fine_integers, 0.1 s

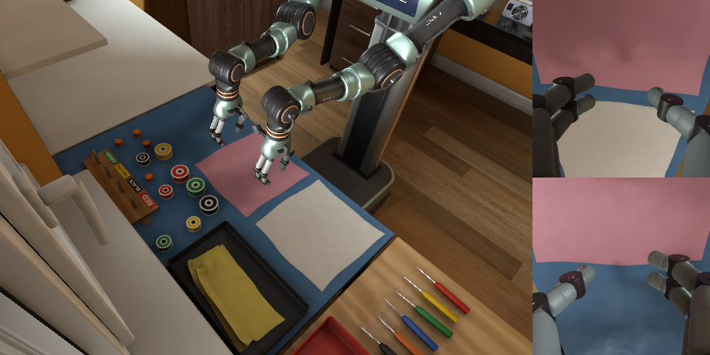R 619 -99 73, 0 0 -100, 100 0 0, 52, tips 0 -35 145, 12 34 147, -12 34 146. L 622 101 77, 0 0 -100, -100 0 0, 52, tips 0 35 145, 12 -34 147, -12 -34 147. Base. Camera 1109 530 837, -46 -44 -77, -73 68 5
61932,-9863,7260,-22179,-22223,0,5194,0,-3492,14525,1152,3396,14663,-1152,3428,14632,62244,10086,7663,-22165,22214,46,5195,0,3505,14521,1151,-3384,14662,-1152,-3414,14650,0,0,0

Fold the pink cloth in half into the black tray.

61612,-9469,5127,-22180,-22235,-24,5183,0,-3504,14524,1151,3403,14657,-1151,3436,14626,62239,10205,6029,-22155,22212,4,5195,0,3520,14520,1152,-3449,14654,-1152,-3422,14644,8,5,-3
